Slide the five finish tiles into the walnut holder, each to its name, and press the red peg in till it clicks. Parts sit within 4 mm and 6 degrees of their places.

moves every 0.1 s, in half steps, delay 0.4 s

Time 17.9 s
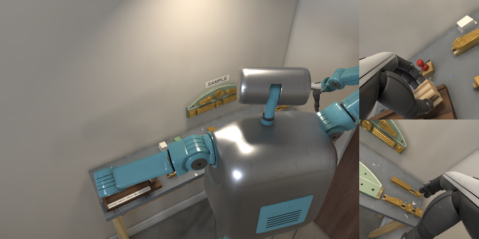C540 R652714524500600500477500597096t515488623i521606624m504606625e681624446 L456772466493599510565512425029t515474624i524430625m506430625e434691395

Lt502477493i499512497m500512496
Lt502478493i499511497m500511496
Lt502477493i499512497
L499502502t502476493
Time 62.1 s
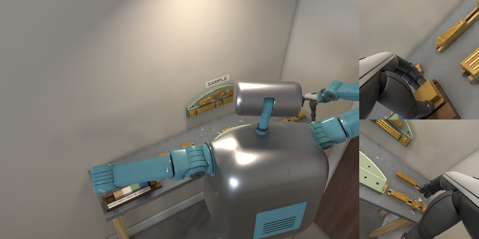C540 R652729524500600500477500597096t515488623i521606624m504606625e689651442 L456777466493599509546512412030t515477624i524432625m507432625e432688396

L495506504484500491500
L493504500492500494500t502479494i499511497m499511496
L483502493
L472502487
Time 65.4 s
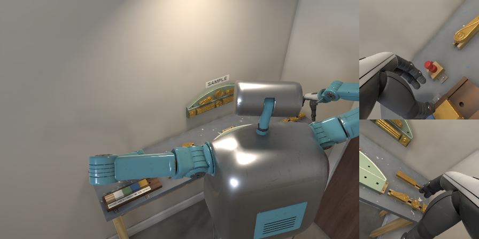C540 R652729523500600500477500597096t515488623i521606624m504606625e689651442 L441767469499600498537499407038t515480625i524427625m507427626e434673393

L496502512
hold
L500500500
hold
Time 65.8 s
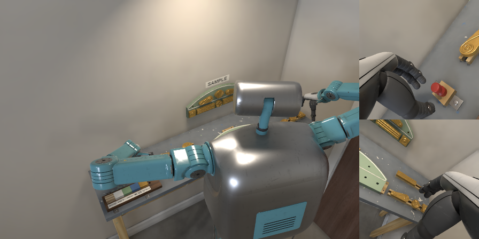C540 R652729524500600500477500597096t515488623i521606624m504606625e689651442 L437769485500600500520500402037t515480625i524427625m507427626e431685398

L504506501
L515514503
L520520503
L518522503
L513522502
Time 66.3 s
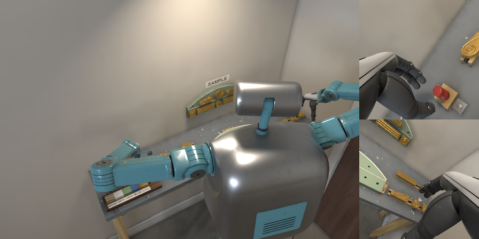C540 R652729524500600500477500597096t515488623i521606624m504606625e689651442 L436769487500600499518499402037t515480625i524427625m507427626e431688399

L507520500
L504514501
hold
L500500500
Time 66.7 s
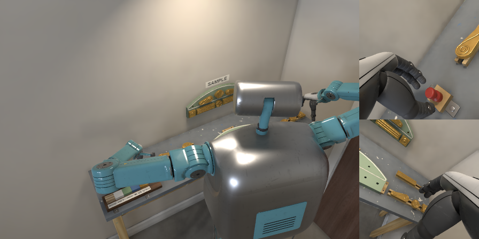C540 R652729524500600500477500597096t515488623i521606624m504606625e689651442 L439772487500600499518499402037t515480625i524427625m507427626e431692400

hold
hold
Lt500493500i500506500m499507500
Lt500488500i500512500m499512500
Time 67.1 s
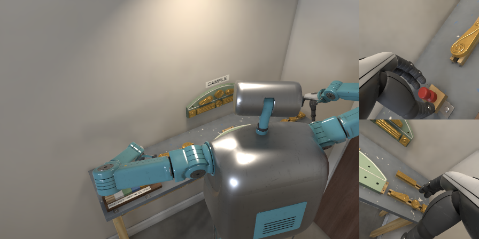C540 R652729524500600500477500597096t515488623i521606624m504606625e689651442 L441776487500600499518499402037t515480625i524427625m507427626e431695400

Lt500487500i500512500m500512500
Lt501490498i499505499m500506498
Lt500499500i499503500m500503500
Lt501493498i499505499m500505498
Lt501484495i499510497m499510496
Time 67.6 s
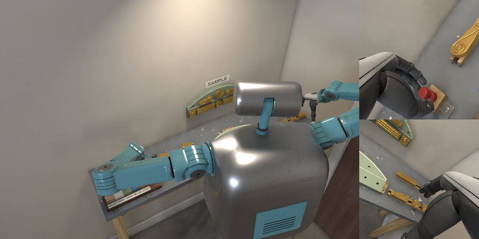C540 R652729524500600500477500597096t515488623i521606624m504606625e689651442 L441775487500600499518499402031t515477625i524430626m506431626e431694400

Lt503474490i498513495m499513494
L500492500t502478492i498511496m499510495
L500480500t502480493i498510497m500509496
L505466489t501482494i498509497
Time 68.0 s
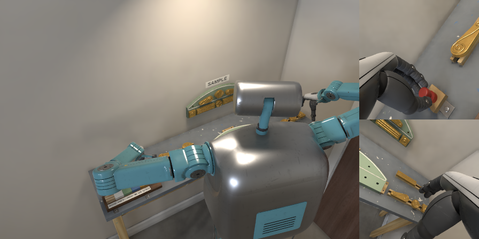C540 R652729524500600500477500597096t515488623i521606624m504606625e689651442 L441775487500600499518499402015t515469625i524439626m506439626e431694400

L514458471t501483494m500508497
L527464446t501485495i498508497m500507497
L537482423t501486496m500506498
L540498415t501487496i499507498
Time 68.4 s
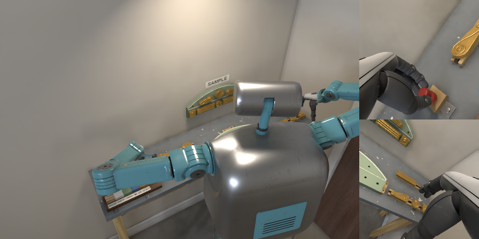C540 R652729524500600500477500597096t515488623i521606624m504606625e689651442 L441773487500600499518499402012t515467624i524440625m506441625e431693400

L537510423501500498500t500488496
L529516440i499506498
L519516460t500489497m500506498
L511512478m500505498
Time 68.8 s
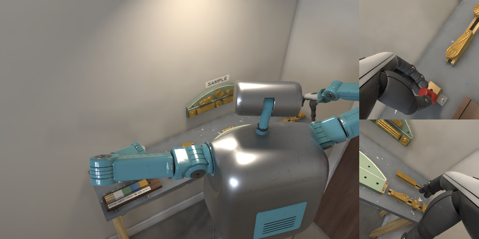C540 R652729524500600500477500597096t515488623i521606624m504606625e689651442 L445767477499600500518500402013t515468624i524440625m506440625e432676396

hold
hold
hold
hold
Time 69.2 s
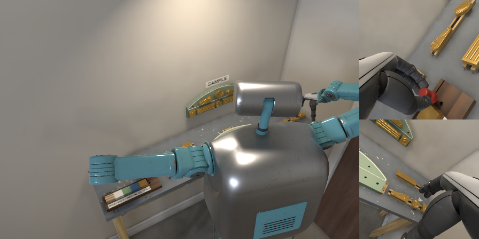C540 R652729523500600500477500597096t515488623i521606624m504606625e689651442 L452769464500600501518501402013t515468624i524440625m506440626e435671391

L497508500
L497514500
L497514500
L500510500502500501500
L500508500
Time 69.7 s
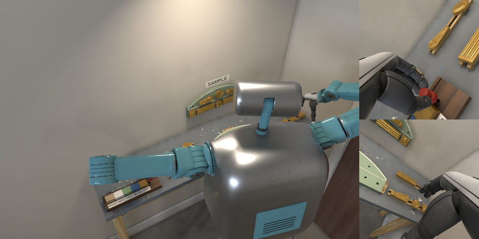C540 R652729524500600500477500597096t515488623i521606624m504606625e689651442 L452770463500600500518500402013t515468624i524440625m506440626e435671391

L500506500
L500508500
L500508500
L500508500
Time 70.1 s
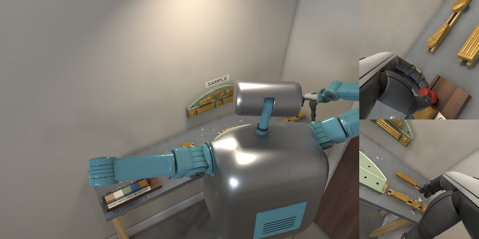C540 R652729524500600500477500597096t515488623i521606624m504606625e689651442 L452773463500600500518500402013t515468624i524440625m506440626e434674391

L500510500
L500510497
L500510497
hold
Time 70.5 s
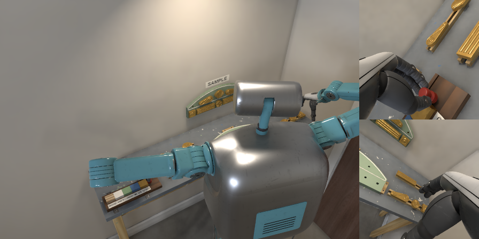C540 R652729524500600500477500597096t515488623i521606624m504606625e689651442 L452774463500600501518501402013t515468624i524440625m506440626e434675392

hold
Lt501488497m500505498
hold
Lt501490498i499504499m500504499
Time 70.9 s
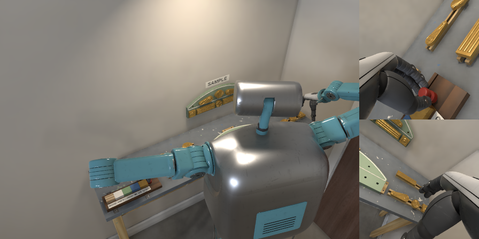C540 R652729524500600500477500597096t515488623i521606624m504606625e689651442 L452775463499600501518501402013t514468624i524440625m506440625e433676392

Lt500497499i500501499m500501499
Lt500501500i500499500m500499500
Lt500501500i500499500m500499500
L500506500t500502500i500498500m500498500
Lt500502500i500498500m500497500
L500500500t500505500i500494500m500493500
Lt501505500m500493500
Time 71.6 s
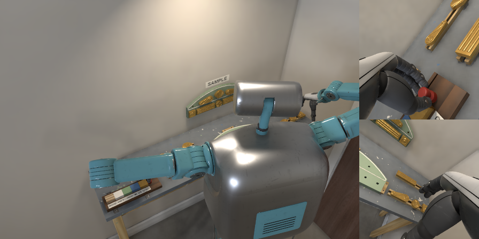C540 R652729524500600500477500597096t515488623i521606624m504606625e689651442 L452776462500600501518501402016t514470625i525439625m507439625e433676392

Lt501503500i499495500
L500500500m500498500
L500498500
L500484500
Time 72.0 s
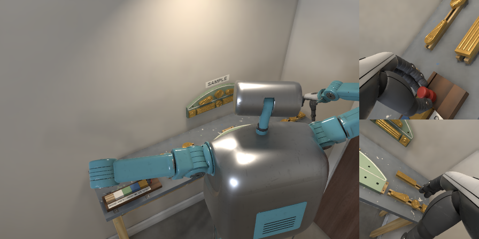C540 R652729524500600500477500597096t515488623i521606624m504606625e689651442 L452776462500600501518501402024t514473625i525435625m507434625e433677392

L500470497
L498472489
L496482482498500499500
L497494478
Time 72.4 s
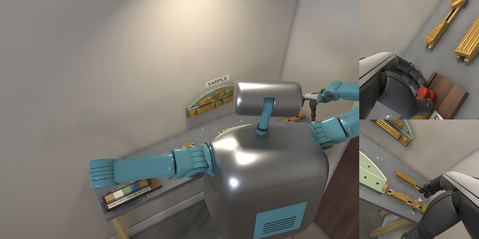C540 R652729524500600500477500597096t515488623i521606624m504606625e689651442 L452775462500600501518501402029t515475625i524431625m507431625e433677392

L497502478
L498506486
L498510496
L500512500
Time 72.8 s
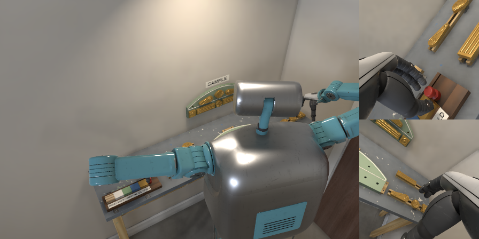C540 R652729524500600500477500597096t515488623i521606624m504606625e689651442 L451770460500600500518500402029t515475625i524431625m507431625e435671390

L498512499
L500514497
L500518497
L498520496i501498501
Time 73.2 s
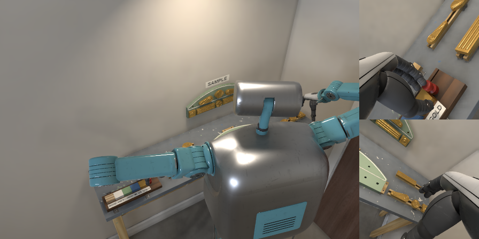C540 R652729524500600500477500597096t515488623i521606624m504606625e689651442 L451772458500600500518500402029t515475625i523432625m507431625e436670388

L499522494i501497502
Li501497502
hold
Li501496502
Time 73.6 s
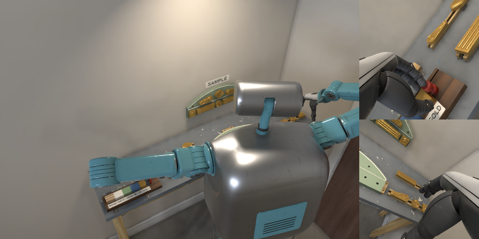C540 R652729523500600500477500597096t515488623i521606624m504606625e689651442 L451773458500600501518501402028t515475625i523434624m507431625e435671388

hold
hold
L501508496i501495501
L500498497
L502494507
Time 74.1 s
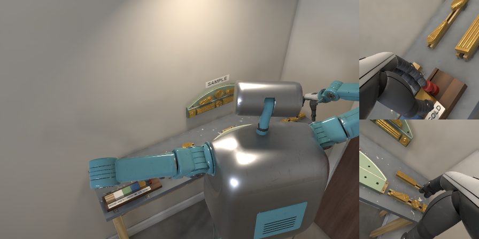C540 R652729523500600500477500597096t515488623i521606624m504606625e689651442 L451773458500600502518502402028t515475625i524433625m507431625e435672388

L506492519i500498500
L508500523i499502499
L506510522i499503499
L502516514
L501520506
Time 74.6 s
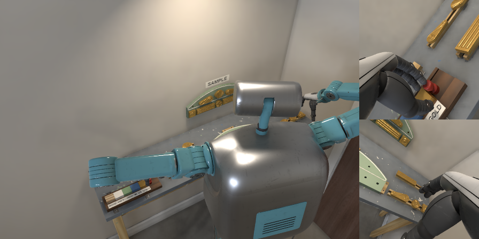C540 R652729524500600500477500597096t515488623i521606624m504606625e689651442 L451772458500600501518500402030t515475625i525429626m507431625e435671389

L499516502
L500510500
L500506500
hold
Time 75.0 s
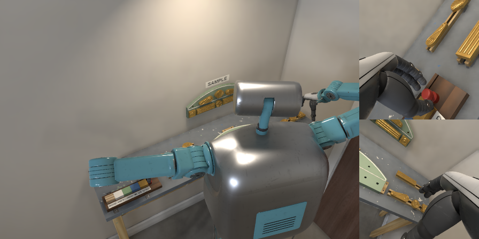C540 R652729524500600500477500597096t515488623i521606624m504606625e689651442 L452774462500600500518500402029t515475625i524431625m507431625e434674391

hold
hold
Lt500494500i500505500m500505500
hold
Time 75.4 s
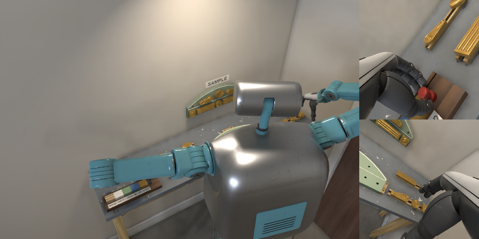C540 R652729524500600500477500597096t515488623i521606624m504606625e689651442 L452776462500600500518500402029t515475625i524431625m507431625e433677392

Li500505500m500505500
Lt500499500i500501500m500501500
Lt501491498i499505499m500504499
Lt502481494i499509497m499509496
Lt502476491i498512496m499512495
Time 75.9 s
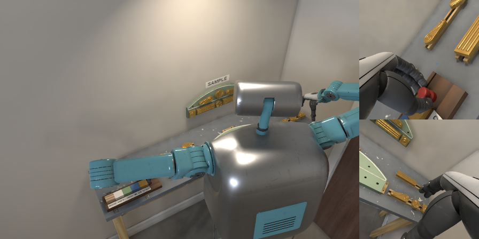C540 R652729524500600500477500597096t515488623i521606624m504606625e689651442 L452776462500600500518500402020t515470625i524435625m507435625e433677392

Lt502479492m499510496
L500498500t502481493
L499496502t502482493i499509497
Lt502484494m500509496
L500496500t501485495i499508498m500508497
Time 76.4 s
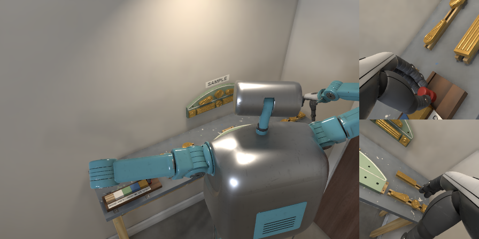C540 R652729524500600500477500597096t515488623i521606624m504606625e689651442 L452776462500600500518500402013t515466624i523438625m506438625e433677392

L500496500t501486495i499507498m500507497
Lt501487496
Lt501488496i499506498m500506497
Lt500494498i499503499m500503499
L500500500t500499500i499500500m500500501
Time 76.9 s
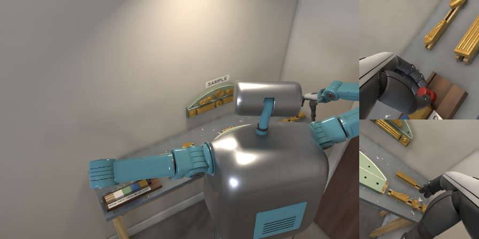C540 R652729524500600500477500597096t515488623i521606624m504606625e689651442 L452776462500600500518500402013t515466624i524439625m506438625e433677392

Lt500501500i500499500m500499500
Lt500501500i500498500m500498500
L500490500t500502500i500498500m500498500
L500470500t500502500i500497500m500497500
L500442500t500510500i500492500m500492500
L500416500t500514500i500487500m500487500
L493400510t500518500i500483500m500483500
L484396525t500514500i500487500
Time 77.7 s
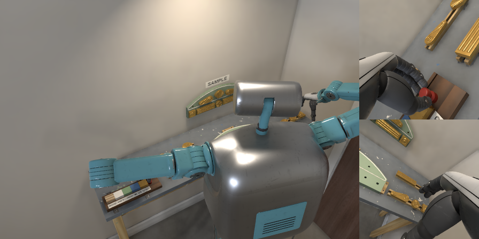C540 R652729524500600500477500597096t515488623i521606624m504606625e689651442 L452774463500600500518500402018t515469624i524436625m506436625e433676392

L489422549
L507466575e494478565
L518500577
L518508560
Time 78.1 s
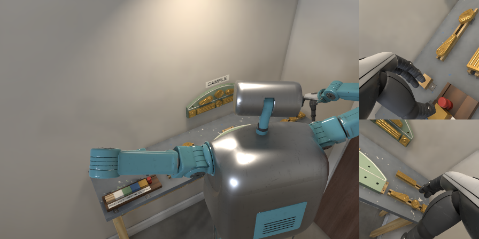C540 R652729523500600500477500597096t515488623i521606624m504606625e689651442 L451759463500600500518500402044t515482624i524424625m506423626e438661389

L512506534
hold
L500500503
hold
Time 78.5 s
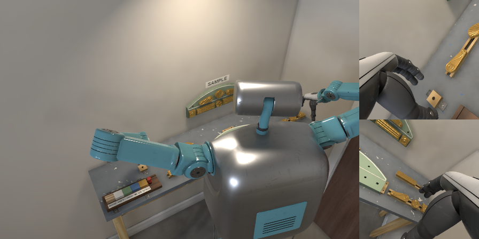C540 R652729524500600500478500597096t515488623i521606624m504606625e689651442 L452750478500600499518499402059t515490624i524416625m506416625e439653401

hold
hold
hold
hold
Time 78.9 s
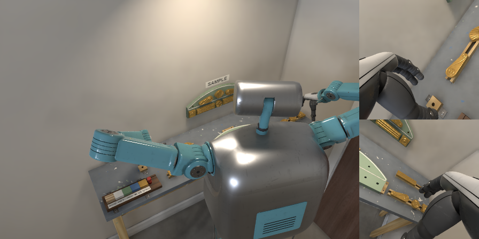C540 R652729524500600500477500597096t515488623i521606624m504606625e689651442 L454750481500600500518500402059t515491624i524416625m506416625e437657404

hold
hold
hold
hold
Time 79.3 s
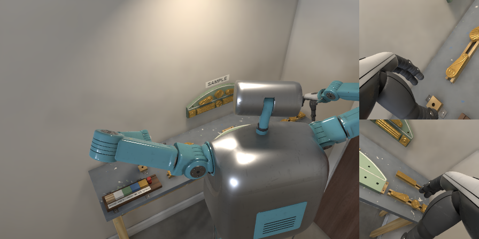C540 R652729524500600500477500597096t515488623i521606624m504606625e689651442 L454750481500600500518500402059t515491624i524416625m506416625e437657404

hold
hold
hold
hold
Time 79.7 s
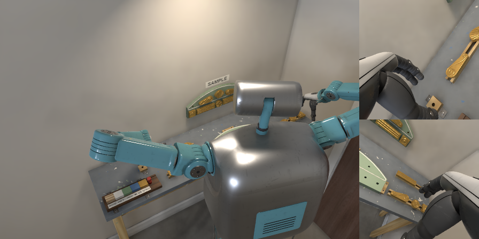C540 R652729524500600500477500597096t515488623i521606624m504606625e689651442 L454750481500600500518500402059t515491624i524416625m506416625e437657404

done
